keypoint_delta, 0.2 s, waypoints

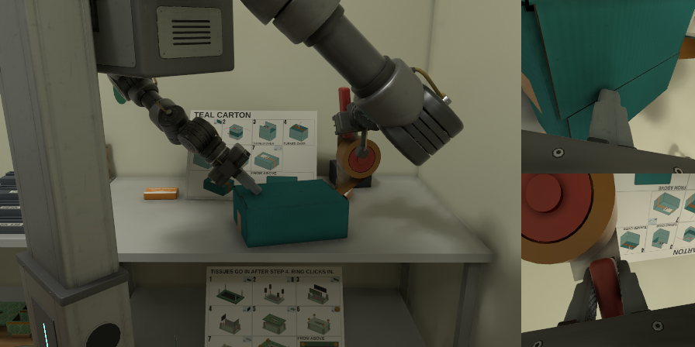R 222 253 1201, -14 41 90, -98 8 -20, 22. L -15 399 1145, 72 69 -5, 69 -72 -4, 0. Base. Camera 517, 0 30 96, 100 1 0

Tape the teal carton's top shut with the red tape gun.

R490476498479500497522497505 L501505500502499500495505501 B500500500
